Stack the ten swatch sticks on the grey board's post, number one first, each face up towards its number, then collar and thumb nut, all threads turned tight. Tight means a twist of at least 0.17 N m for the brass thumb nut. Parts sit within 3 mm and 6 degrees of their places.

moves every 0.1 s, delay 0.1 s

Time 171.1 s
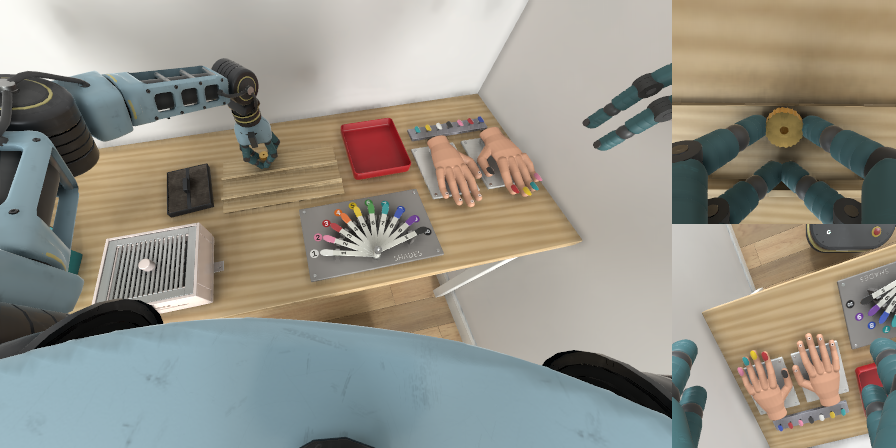C563 R596551311500600500401500511112t519434631i519566631m481566631r481434631e609499236 L451630373500600500598500520020t518518631i519482631m481493631r481504631e412549311 E506563

L517460486500485500500t500496499e495478497
L530461476500473500500e497477498
L544465465500461500500i500508497m500507497r500493496e503477501
L556475454500449500500t500495498i500509497m500508496r500491496
L565485447500442500500t500494498i500511496m500510496r500490495
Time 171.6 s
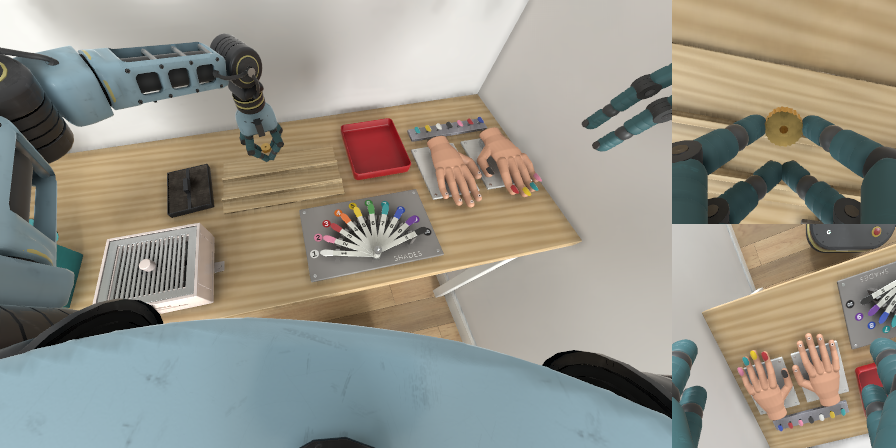C563 R596552311500600500401500511112t519434631i519566631m481566631r481434631e610499236 L461616365500600501588500548021t518519631i519481631m481493631r481505631e411541310 E506563

L570492443499437500500t500493498i500511496m500511495r500489495
L572497442499435500500t500492497i500513495m500512494r500488494
L572499441499434499500
L573499441500433499500r500487494e545491513
L573499440500433499500e552491512
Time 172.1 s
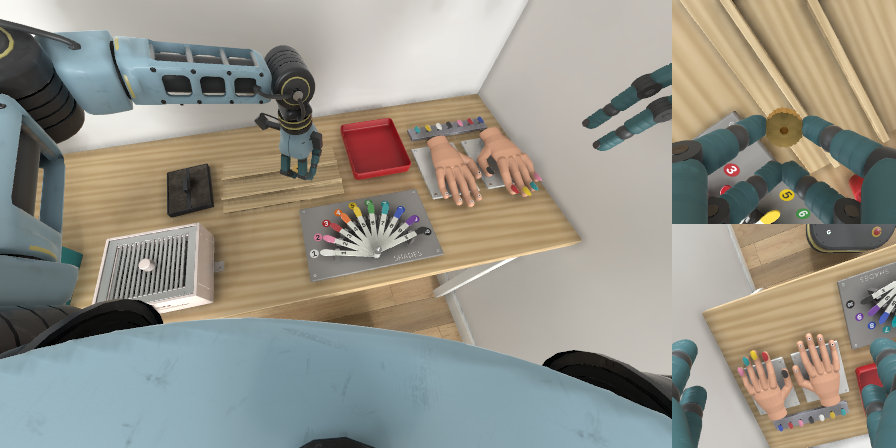C563 R596552312500600500401500511112t519434631i519566631m481566631r481434631e609499236 L485613346499600500530500595020t518518630i519482631m481493630r481504631e419538313 E506563

L573499440499433499500e559492510
L572501441499435499500
L569502443499437499500
L561505449499444499500
L550508457500454499500
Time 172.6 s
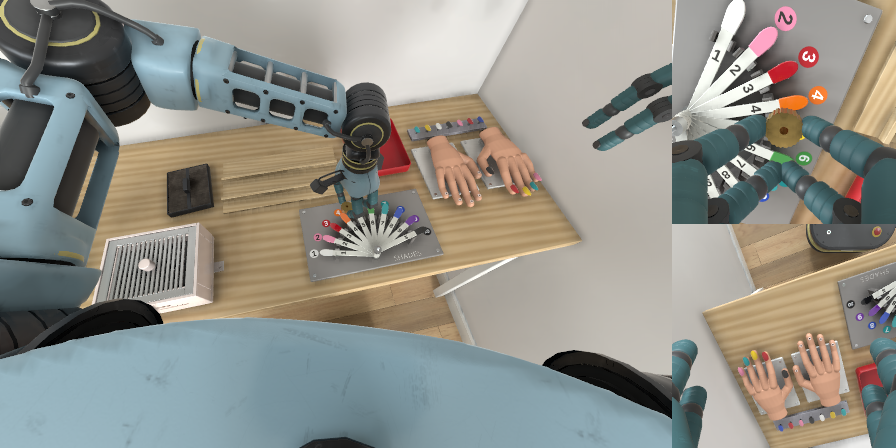C563 R596552312500600500401500511112t519434631i519566631m481566631r481434631e609499236 L515614322499600500439499579020t518518630i519482631m481493630r481504631e445534317 E506563

L536510468500466499500
L523510480500479499500
L512507489499489499500
hold
Lt500495499i500509497m500509496r500492496
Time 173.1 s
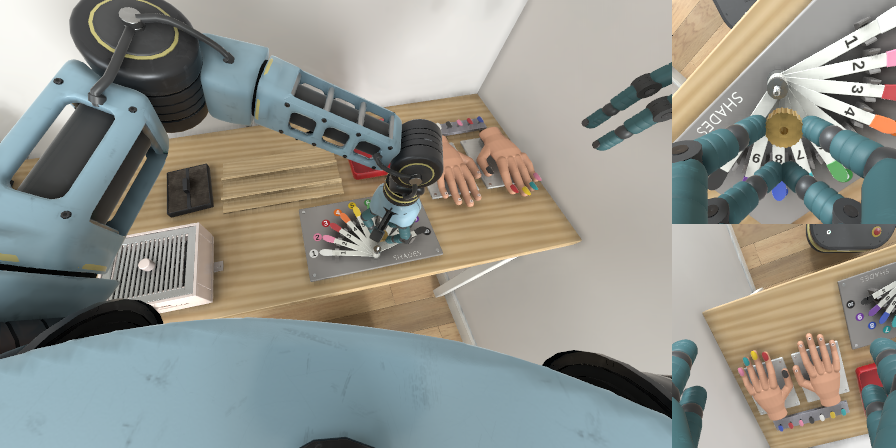C563 R596552312500600500401500511112t519434631i519566631m481566631r481434631e609499236 L527617312499600500414499551020t518518630i519482631m481493630r481504631e455536316 E506563

Lt500497500i500506499m500505498r500495498
L499500499
hold
Li500506498
hold
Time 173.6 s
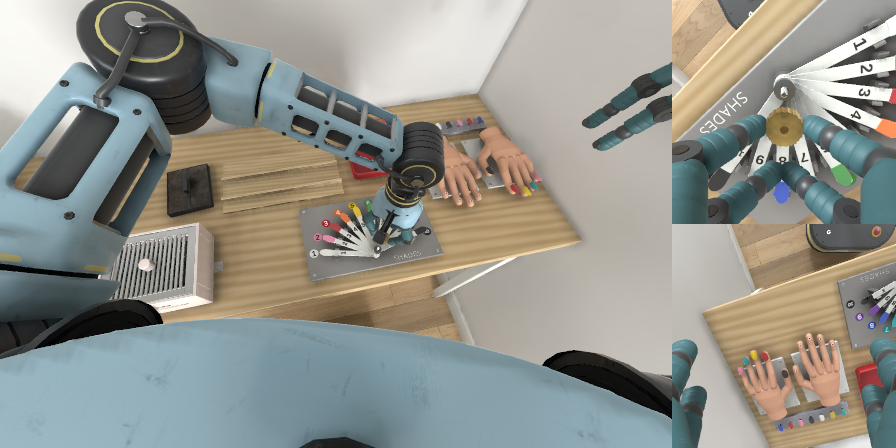C563 R596552312500600500401500511112t519434631i519566631m481566631r481434631e609499236 L527617312500600500413500550021t518519631i519482631m481492631r481505631e455536316 E506563

hold
hold
L498500499
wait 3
L498499497
L497499494
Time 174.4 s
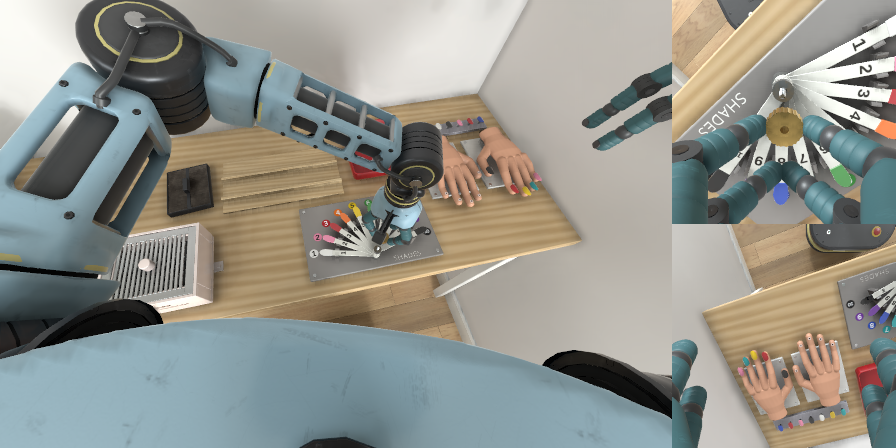C563 R596552312500600500401500511112t519434631i519566631m481566631r481434631e609499236 L527618312500600500413500550021t518519631i519482631m481492631r481505631e455536316 E506563

L495499491
L494500489
L494500489
L495501491
L496502494
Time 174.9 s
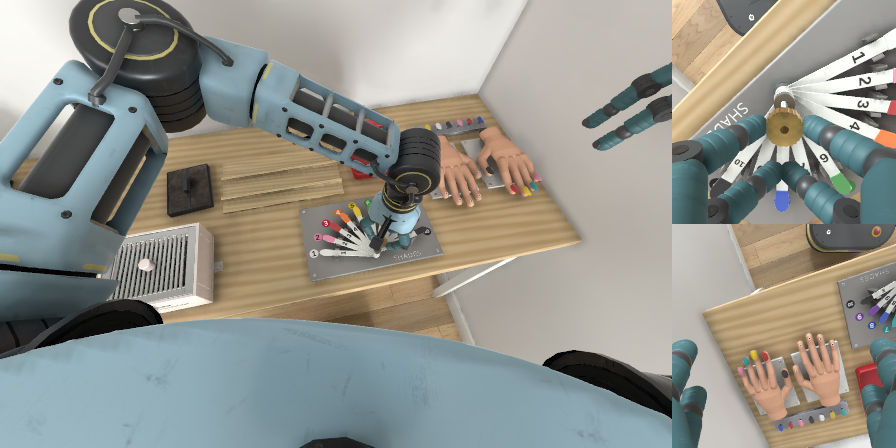C563 R596552312500600500401500511112t519434631i519566631m481566631r481434631e609499236 L526618309500600500413500550021t518519631i519482631m481492631r481505631e454536316 E506563

L497503497
L498504498
L499504499
L499506499
L499506499
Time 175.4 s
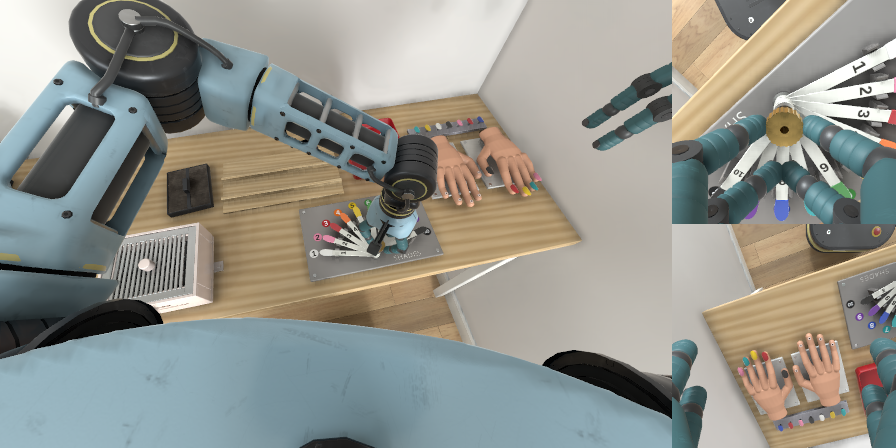C563 R596552312500600500401500511112t519434631i519566631m481566631r481434631e609499236 L525619308500600500413500550021t518519631i519482631m481492631r481505631e454536316 E506563

L499505499
hold
hold
Lt500496498m500506497r500493497
Lm500506498r500494497
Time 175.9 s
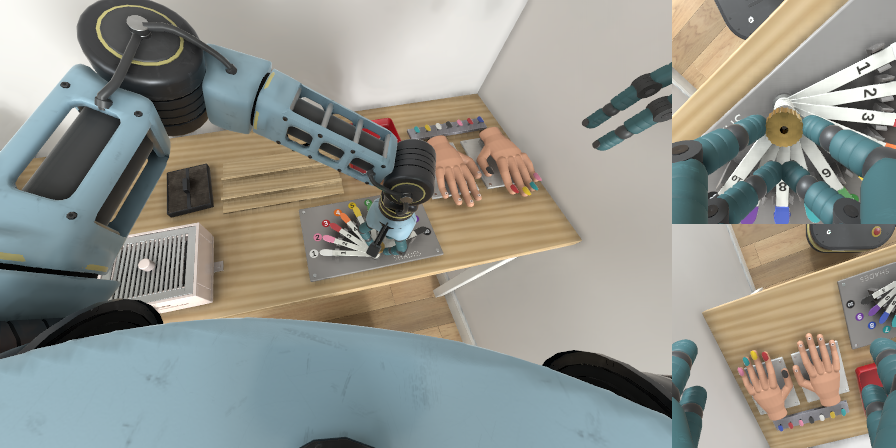C563 R596552312500600500401500511112t519434631i519566631m481566631r481434631e609499236 L525621308500600500413500550021t518519631i519481631m481492631r481505631e455537316 E506563

hold
L499500499500501500500
L500500499500507500500
L501500498500517500500
L503499495501535500500
L504499493501552500500
L504499490500566500500
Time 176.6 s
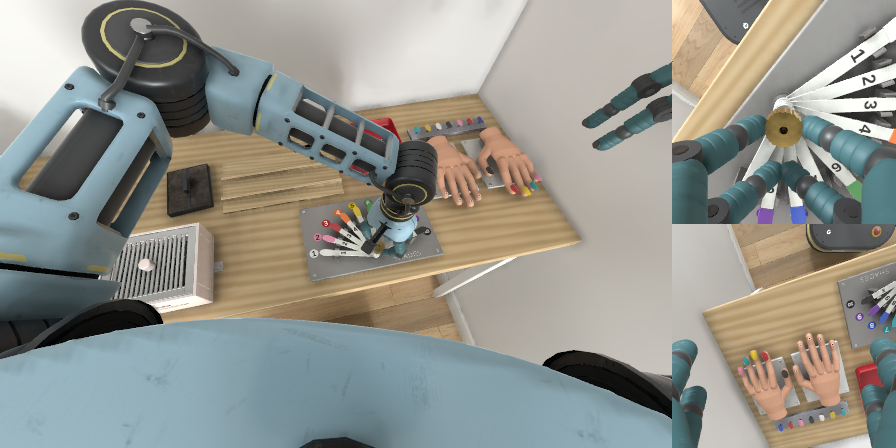C563 R596552312500600500401500511112t519434631i519566631m481566631r481434631e609499236 L526621307500600500426500568021t519518630i519481631m481492631r481505631e455537316 E506563

L503499488500573500500
L501499487500578500500t500495499i500508497m500508496r500492496
L499499487500579499500i500509497m500509496r500491496
L497500487500580499500t500493498i500510497m500511495r500489495
L494500488500580500500t500492497i500511496m500512494r500488494
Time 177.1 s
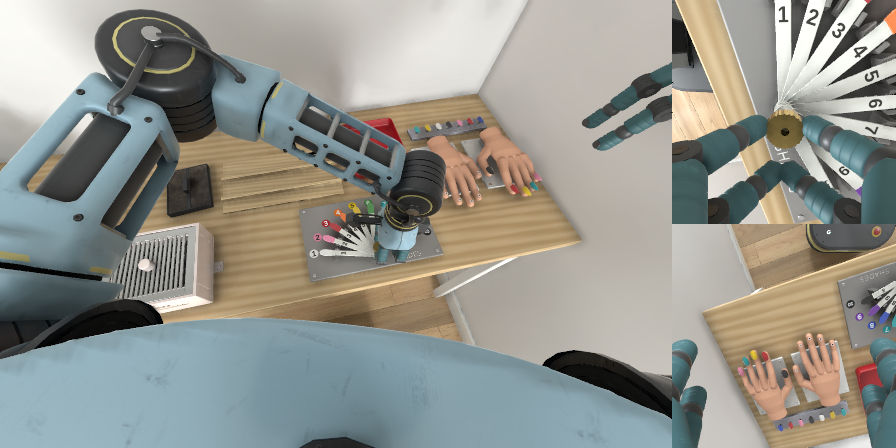C563 R596552312500600500401500511112t519434631i519566631m481566631r481434631e609499236 L527621303500600500517500599020t519519631i519482631m481493631r481504631e456539316 E506563

L492500489500581500500t500491497i500512496m500513494r500487494
L490499491500581500500e494498501
L488499493500581500500
L487499496500581500500
L486499498500580500500
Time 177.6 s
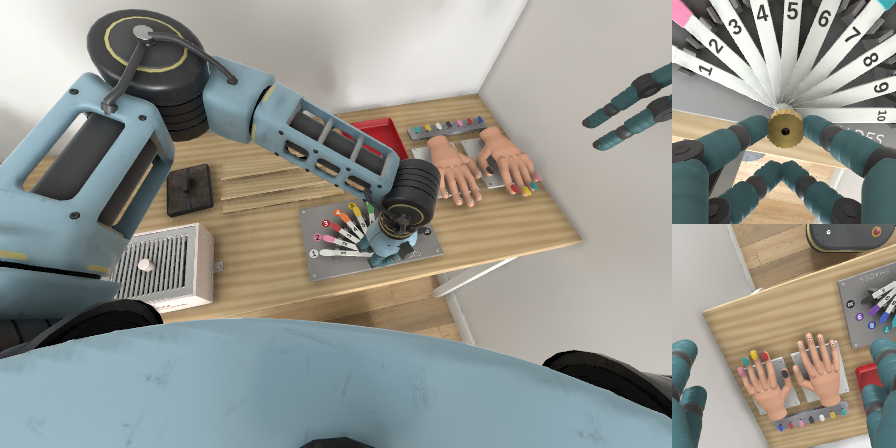C563 R596552311500600500401500511112t519434631i519566631m481566631r481434631e609499236 L524621300500600500595500531019t519518631i519483630m481493631r481504631e454539316 E506563

L486499501500580500500
L487500503500580500500
L488500506500581500500
L490500508500581500500
L492499510500581500500
